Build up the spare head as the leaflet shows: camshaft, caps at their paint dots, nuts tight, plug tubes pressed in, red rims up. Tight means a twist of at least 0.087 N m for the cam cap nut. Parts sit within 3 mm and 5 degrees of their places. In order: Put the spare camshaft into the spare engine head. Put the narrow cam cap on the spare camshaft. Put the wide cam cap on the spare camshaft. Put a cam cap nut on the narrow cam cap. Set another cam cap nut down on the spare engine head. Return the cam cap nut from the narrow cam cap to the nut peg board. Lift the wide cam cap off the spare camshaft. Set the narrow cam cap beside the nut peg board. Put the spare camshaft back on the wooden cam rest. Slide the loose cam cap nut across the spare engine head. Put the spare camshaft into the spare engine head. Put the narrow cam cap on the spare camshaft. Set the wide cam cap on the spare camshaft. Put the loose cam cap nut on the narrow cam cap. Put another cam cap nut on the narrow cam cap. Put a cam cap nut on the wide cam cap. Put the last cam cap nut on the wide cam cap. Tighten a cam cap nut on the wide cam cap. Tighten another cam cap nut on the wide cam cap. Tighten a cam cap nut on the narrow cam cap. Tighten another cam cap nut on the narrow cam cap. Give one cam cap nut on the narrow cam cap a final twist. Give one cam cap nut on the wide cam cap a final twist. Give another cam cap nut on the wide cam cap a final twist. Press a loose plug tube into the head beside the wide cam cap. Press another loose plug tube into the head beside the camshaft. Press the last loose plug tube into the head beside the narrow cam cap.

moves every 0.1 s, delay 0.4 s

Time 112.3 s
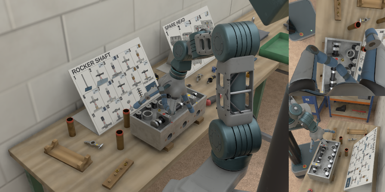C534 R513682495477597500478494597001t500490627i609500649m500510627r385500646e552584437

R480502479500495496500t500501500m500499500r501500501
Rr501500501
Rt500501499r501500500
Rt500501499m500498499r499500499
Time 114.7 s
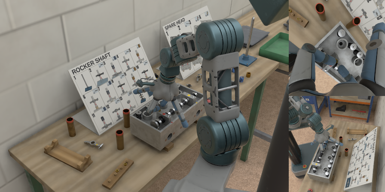C534 R511689504483598513562500578015t500483628i624500638m500517628r376500638e546584442

hold
R500501499500500500500
hold
Rt500505500m500495500
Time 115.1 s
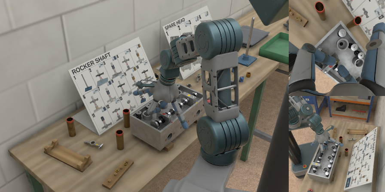C534 R511692504484598513562500578015t500483628i624500638m500517628r376500638e545585443

hold
Rt500505500m500495500
Rt500505500m500495500
Rt500505500m500495500
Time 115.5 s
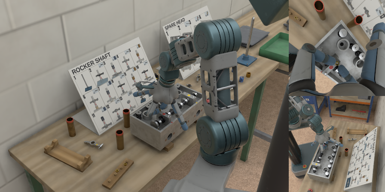C534 R511692504484598513562500578014t500483628i624500638m500517628r376500638e545585443

Rt500500499m500499499
Rt500501498i498500501m500498497r502500501
Rt500501497i495500504m500497496r505500504
Rt500502498i493500506r507500506
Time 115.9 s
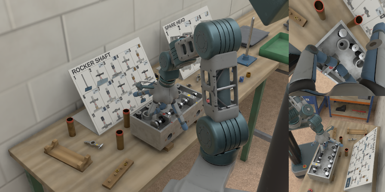C534 R511692504484598513562500578003t500490628i624500638m500511628r376500638e545585443

Ri493500505m500496497r507500505
Ri493500505r507500505
Ri493500505r507500505
Ri493500505r507500505
